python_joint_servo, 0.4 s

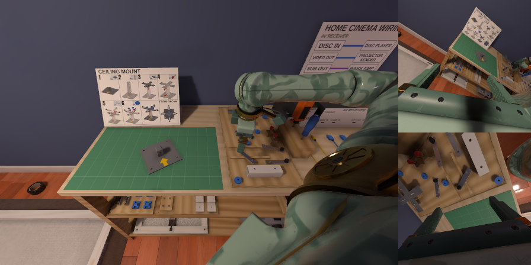R joints 35 94 -29 137 112 -111 46, 339 -417 166, 12 -23 -97, -56 79 -26, 110. L joints -31 45 82 140 -91 96 -30, 292 367 317, 67 -56 -48, -47 -83 32, 110. Torso joints 312. Base. Head -40 43. Camera 140 -53 532, 57 -47 -68, -64 -77 0
right.servo_j([0.617, 1.632, -0.512, 2.394, 1.958, -1.934, 0.811])
right.gripper.move(0.110)
left.servo_j([-0.540, 0.792, 1.433, 2.446, -1.583, 1.672, -0.519])
left.gripper.move(0.110)
torso.move(0.312)
base.move(0.000, 0.000, 0.000)
head.move(-0.689, 0.743)

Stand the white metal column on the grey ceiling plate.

right.servo_j([0.411, 1.700, -0.401, 2.401, 2.285, -2.292, 0.856])
left.servo_j([-0.539, 0.794, 1.437, 2.446, -1.581, 1.674, -0.516])
torso.move(0.311)
